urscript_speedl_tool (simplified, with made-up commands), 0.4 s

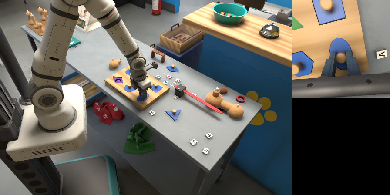R -16 765 793, 12 99 9, 60 0 -80, 19. Base. Camera 814, 0 70 71, 100 0 0

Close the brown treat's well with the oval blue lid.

speedl(in_tool([0.000, 0.000, 0.000, 0.00, 0.00, 0.00]), a=5)
rq_move(185)
set_base([0.000, 0.000, 0.000])
